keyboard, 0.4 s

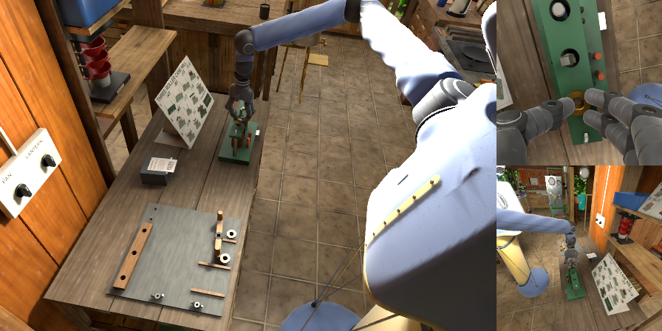R 25 905 1147, -1 100 0, 91 1 -41, 11, tips 0 -17 174, 15 16 176, -15 16 177. Base. Camera 1116, 5 73 69, 100 -7 0

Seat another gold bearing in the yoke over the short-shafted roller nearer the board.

> a1 f5 x11 middle 0 1 0
